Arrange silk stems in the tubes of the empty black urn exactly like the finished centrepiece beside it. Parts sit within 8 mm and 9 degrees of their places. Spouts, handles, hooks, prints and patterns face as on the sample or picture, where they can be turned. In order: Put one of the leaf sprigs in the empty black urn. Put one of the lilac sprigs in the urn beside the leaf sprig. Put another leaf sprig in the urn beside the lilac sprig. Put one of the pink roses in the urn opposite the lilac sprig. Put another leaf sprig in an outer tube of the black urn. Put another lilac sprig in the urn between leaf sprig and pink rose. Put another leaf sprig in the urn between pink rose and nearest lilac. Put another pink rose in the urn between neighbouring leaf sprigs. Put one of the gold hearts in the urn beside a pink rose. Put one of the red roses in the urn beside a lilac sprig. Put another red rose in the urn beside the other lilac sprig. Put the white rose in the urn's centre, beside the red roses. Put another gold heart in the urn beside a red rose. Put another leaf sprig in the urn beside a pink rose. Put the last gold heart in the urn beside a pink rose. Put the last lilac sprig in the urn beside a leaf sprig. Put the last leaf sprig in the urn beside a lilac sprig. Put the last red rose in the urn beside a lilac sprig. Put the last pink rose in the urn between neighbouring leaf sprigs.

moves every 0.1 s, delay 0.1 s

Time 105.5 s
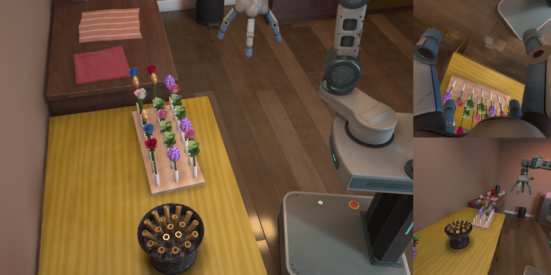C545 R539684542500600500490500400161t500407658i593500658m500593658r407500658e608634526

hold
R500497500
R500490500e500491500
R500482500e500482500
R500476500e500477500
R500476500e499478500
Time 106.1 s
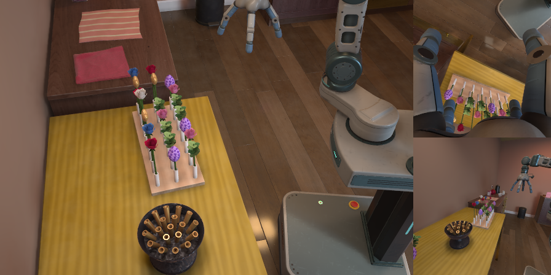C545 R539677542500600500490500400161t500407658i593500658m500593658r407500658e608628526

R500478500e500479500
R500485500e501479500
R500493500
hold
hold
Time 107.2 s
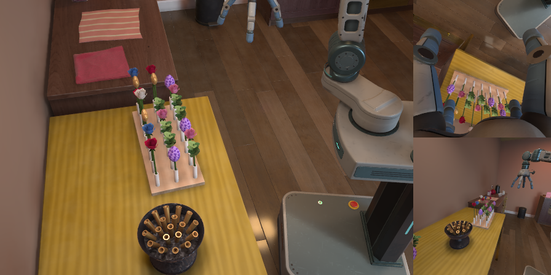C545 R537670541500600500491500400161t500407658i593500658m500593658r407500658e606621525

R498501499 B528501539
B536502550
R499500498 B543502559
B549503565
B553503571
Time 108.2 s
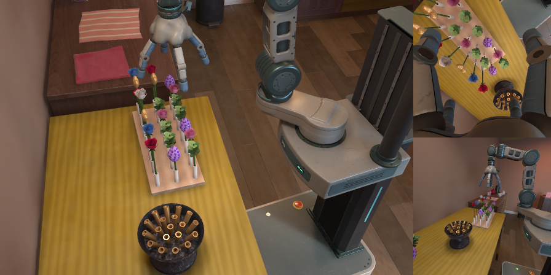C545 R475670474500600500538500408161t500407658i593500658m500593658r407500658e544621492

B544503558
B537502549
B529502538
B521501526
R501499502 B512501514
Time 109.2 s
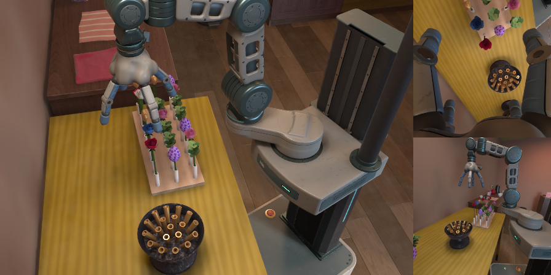C545 R461670442500600500554500416161t500407658i593500658m500593658r407500658e525621472

R500500501
hold
hold
R504500502498502504500t500504500i496500500m500496500r504500500 B500500500
R508500504496503508500t500512500i488500500m500488500r512500500
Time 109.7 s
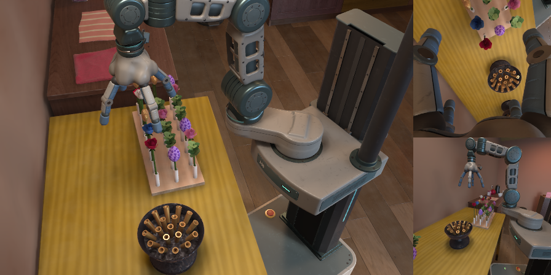C545 R462671443498600499554500416161t500408658i592500658m500592658r408500658e527621473

R512499506494504512500t500512500e540500515
R514499506492506514500t500511499i489500499m500489499r511500499e549504512
R513500504492506514500t500511499i490500499m500490499r510500499e547508513
R513499504493504511500t500510500i489500500m500489500r511500500
R514497497495502507500t500504501i493500501m500493501r507500501
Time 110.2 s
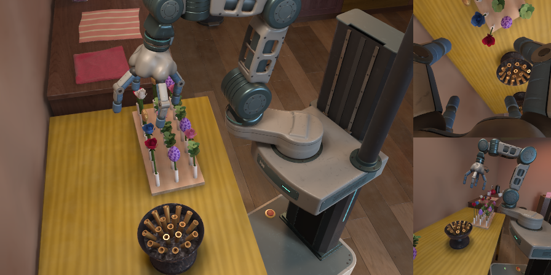C545 R468670445475596488546501411128t500428657i574500657m500574657r426500657e548623481

R517493487496502502500t500514501i479500501m500479501r521500501
R523490473494502497500t500504500i494500500m500494500r506500500
R528488465490503493500t500513499i481500499m500481499r519500499
R532488462487504491500t500494499i508500499m500508499r492500499
R535489458486504490500
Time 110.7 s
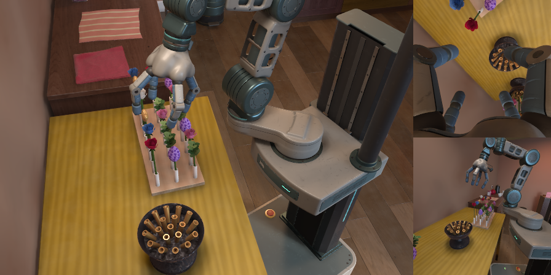C545 R480665432478595476540486409100t500439658i558500658m500558658r442500658e546622491

R536491454486504488500t500492500
R535493454486503487500
R534494458486503486500
R533493460487502487500
R528493467491501490500
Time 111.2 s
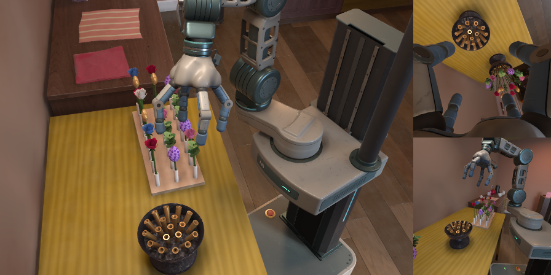C545 R498659409494589455528459413120t500431657i569500657m500569657r431500657e538620488

R522495476495500494500
R512497487
R504499495499500499500
hold
hold
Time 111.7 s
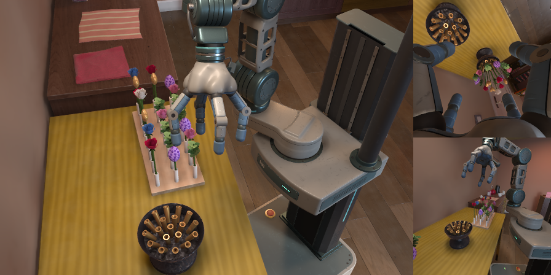C545 R504658402499587452525453415120t500431657i569500657m500569657r431500657e536620486

hold
R499509508501503500500t500512500i488500500m500488500r512500500
R498517516502506500500
R498519520504510500500t500512500i488500500m500488500r512500500
R497518519506514499500t500512500i488500500m500488500r512500500
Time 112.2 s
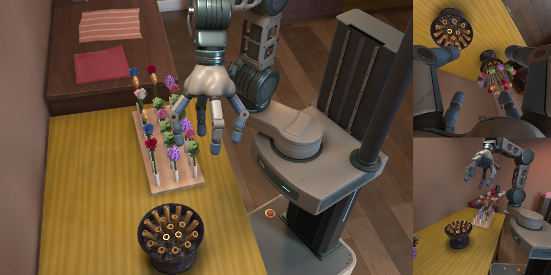C545 R503663407495589454518456412097t500442658i559500658m500559658r441500658e542621492

R497518516506517498500t500512500i488500500m500488500r512500500
R497516514506518498500t500512500i488500500m500488500r512500500
R497515514506519499500t500501500i497500500m500497500r503500500
R497514513506519499500t500504499i493500499m500493499r507500499
R497514514506519498500t500504500i495500500m500495500r505500500
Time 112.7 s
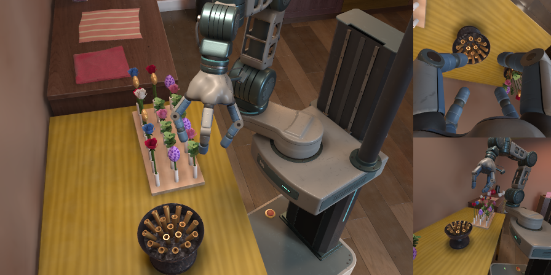C545 R501672415486593467487465407073t500454657i546500658m500546658r454500658e544623499

R497513514505519498500i495500500m500495500r505500500
R496514513505519498500t500502499i496500499m500496499r504500499e491498502
R497513512505518498500t500507498i489500497m500489497r511500497
R497513513504519498500t500501500i499500500m500499500r501500500
R497513512504519499500t500499501
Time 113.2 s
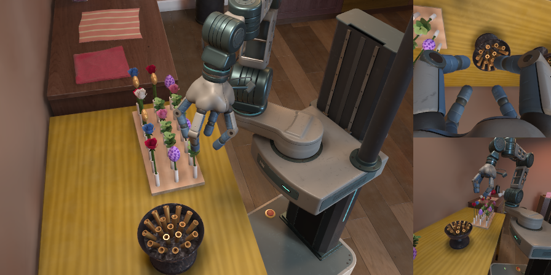C545 R500679422481596480456474414055t500462656i536500656m500536656r464500656e541623500

R497514513504519499500
R498513513504519499500
R499513513504519500500
R499513512504519500500
R499512512504519500500
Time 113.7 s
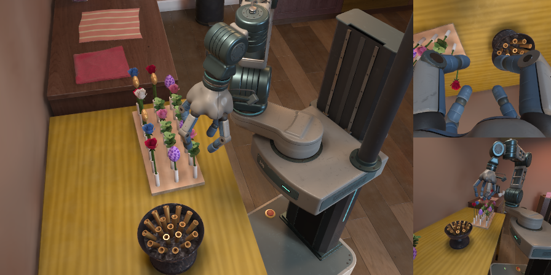C545 R499686430478597494428479433061t500460657i540500657m500540657r460500657e538622498

R498512512504519501500
R499513512504518502500
R499513512503518502500
R499513512503519502500
R499513512503519502500
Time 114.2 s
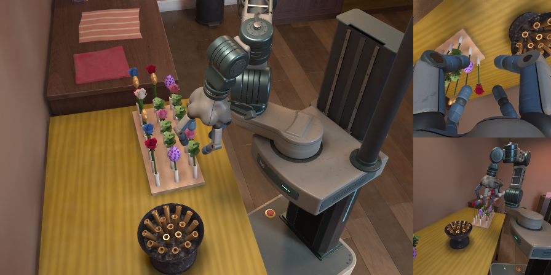C545 R498693437476597508410481460061t500460657i540500657m500540657r460500657e537621494

R499513511503519502500
R499513511503519503500
R499513510504518503500
R499514510504518503500
R499514510503519502500
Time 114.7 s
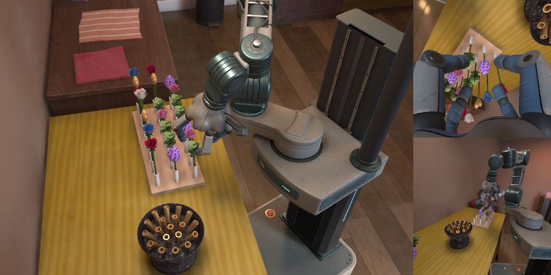C545 R498700442476595522403477491061t500460657i540500657m500540657r460500657e536620488

R498514510503519502500
R498514509504518503500
R499515509504518503500
R499518510504518503500
R498520511504516503500
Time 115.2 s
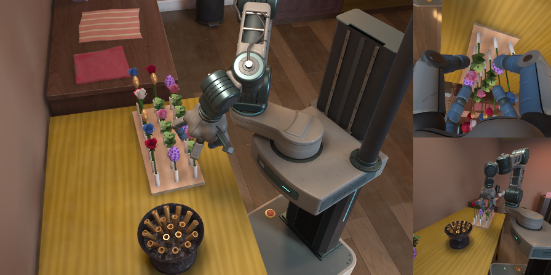C545 R497708448481592536407472522061t500460657i540500657m500540657r460500657e535620481

R497522511503512502500
R496521510502508501500
R498513507
R499504502499501500500
hold
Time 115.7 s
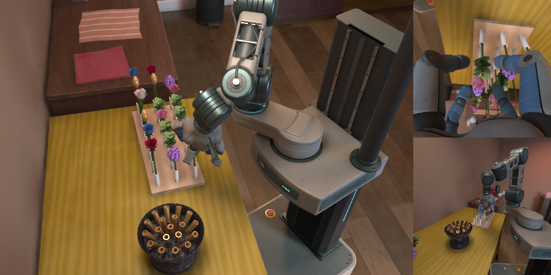C545 R496716452484590541411469533061t500460657i540500657m500540657r460500657e534621477

hold
hold
hold
R498510504t500505500i496500500m500496500r504500500
R496518507501500500500
R496519508t500505500i496500500m500496500r504500500
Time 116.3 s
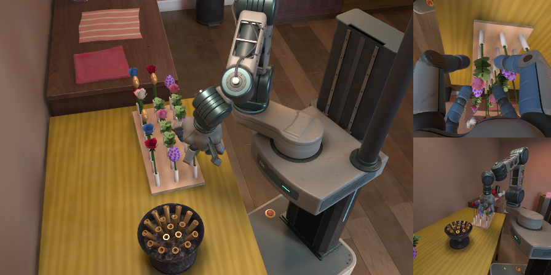C545 R495719453484590541411469533057t500462657i538500657m500538657r462500657e534621476

R497514506500500499500t500505500i496500500m500496500r504500500
R499508504t500505500i496500500m500496500r504500500
R499504502t500505500i496500500m500496500r504500500
Rt500505500i496500500m500496500r504500500
Rt500505500i496500500m500496500r504500500
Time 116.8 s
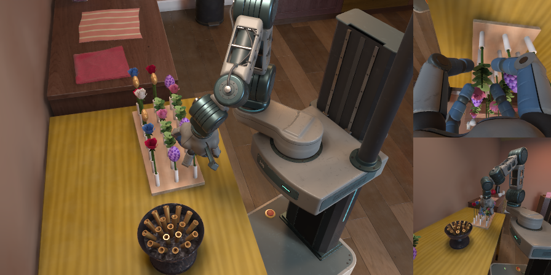C545 R494724455485590541411470533044t500470657i532500657m500532657r468500657e533622475

Rt500505500i496500500m500496500r504500500
Rt500505500i496500500m500496500r504500500
Rt500505500i496500500m500496500r504500500
Rt500500499i496500500m500501500r504500500
Rt500499500i496500500r499500500
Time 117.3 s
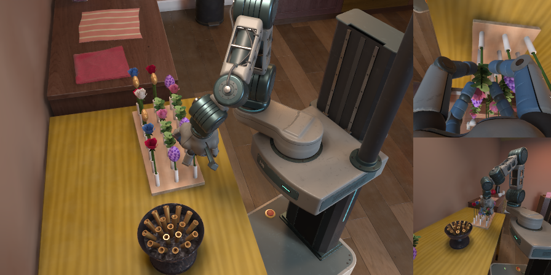C545 R494724455485590541411470533033t500476658i527500657m500529658r472500657e533622475

Rt500502500i499500500m500498500r501500500
Rt500506498i494500497m500492497r507500497
R500499500t500509496i490500495m500487495r512500495
R500492500
R500483500t500507497m500489496
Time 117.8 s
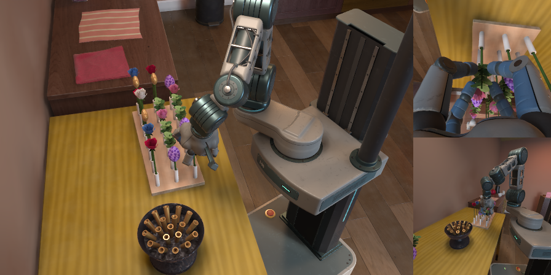C545 R494723455485590541411470533031t500478657i524500657m500528657r474500657e533622475

R500472500
R500465499i491500496m500488496r511500496
R500465497500499500500t500508497i489500495m500487495r513500495
R500469493499498499500t500509496i487500495m500485494r514500494
R500475487497494498500t500510496i487500494r515500494
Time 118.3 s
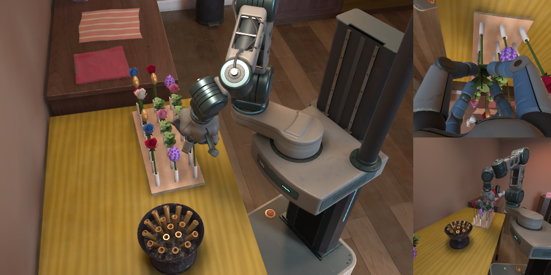C545 R494708455485590540410471533031t500478657i524500656m500527657r474500657e535620481

R499480483495489497500
R498485482495485496500
R497488481496482496500
R496490480497481496500
R496490479498481495500
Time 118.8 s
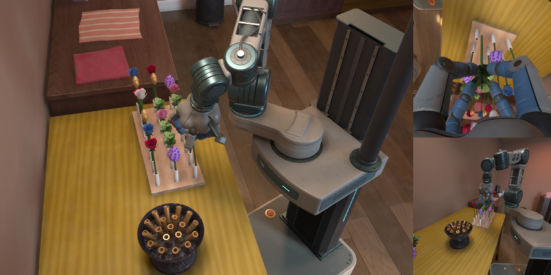C545 R493699445483594528403479512030t500478657i524500656m500527657r474500657e534620483

R497490478499481495500
R498491477500481496500
R499491475501481497500
R499491474501481497500
R499491474502481497500
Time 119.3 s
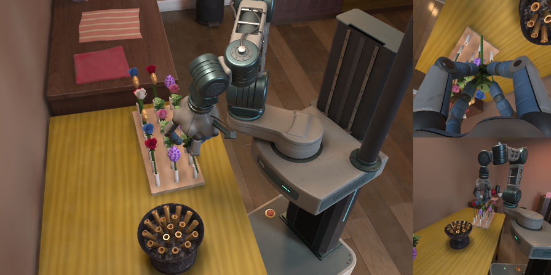C545 R492694433482596522403486478030t500478657i524500656m500527657r474500657e532620476

R500491474502481497500
R501491473502481497500
R502491472502481497500
R502492472502481497500m501484493
R503492472502480498500
